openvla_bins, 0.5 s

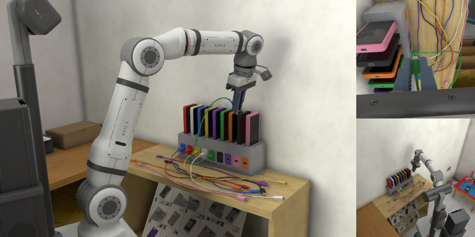R 201 -38 1268, -10 89 45, -66 28 -70, 12. Camera 532, -4 -97 -24

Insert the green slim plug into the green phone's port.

119 106 206 173 114 177 1
